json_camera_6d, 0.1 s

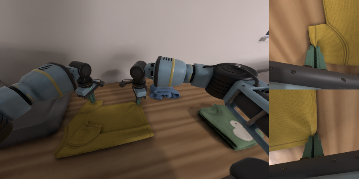R 20 75 538, 0 78 62, -26 -60 76, 2. L -253 68 547, -1 78 63, -30 60 -74, 3. Base. Head -16 38. Camera 1167, 0 -79 -62
{"right": {"position": [0.020, 0.075, 0.538], "rotation": [-0.967, 0.156, -0.203, -0.256, -0.601, 0.757], "gripper": 0.002}, "left": {"position": [-0.253, 0.068, 0.547], "rotation": [0.953, 0.200, -0.229, -0.304, 0.597, -0.742], "gripper": 0.003}, "base": [0.000, 0.000, 0.000], "head": [-0.275, 0.668]}

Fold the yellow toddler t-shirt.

{"right": {"position": [0.020, 0.078, 0.539], "rotation": [-0.967, 0.156, -0.203, -0.256, -0.598, 0.760], "gripper": 0.001}, "left": {"position": [-0.254, 0.071, 0.550], "rotation": [0.953, 0.199, -0.229, -0.304, 0.596, -0.743], "gripper": 0.001}, "base": [0.000, 0.000, 0.000], "head": [-0.275, 0.668]}
